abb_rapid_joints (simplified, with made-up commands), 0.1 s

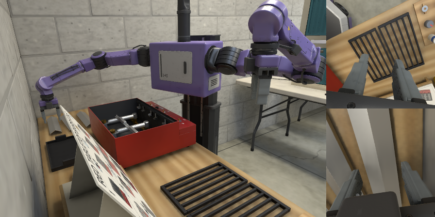R joints 86 69 70 54 -53 -84 -63, 494 -627 46, 0 0 -100, 94 -34 0, 66. L joints 128 100 82 118 -7 -164 40, 340 460 316, 0 0 -100, 82 57 0, 40. Torso joints 693. Base. Camera 975 642 505, -72 -62 -33, -64 77 -4
T_ROB_R: MoveAbsJ [86.1,69.0,70.5,53.8,-52.6,-83.8,-63.1], v10, fine, tool0;
T_ROB_R: g_MoveTo 65.8;
T_ROB_L: MoveAbsJ [127.6,100.1,81.8,118.0,-7.0,-164.0,40.0], v10, fine, tool0;
T_ROB_L: g_MoveTo 40.0;
Set_torso [692.6];
Set_base [0.0,0.0,0.0];

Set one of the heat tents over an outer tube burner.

T_ROB_R: MoveAbsJ [83.0,67.1,69.6,51.5,-52.0,-79.6,-65.6], v150, fine, tool0;
T_ROB_L: MoveAbsJ [127.5,100.1,81.9,118.0,-6.9,-164.1,40.1], v10, fine, tool0;
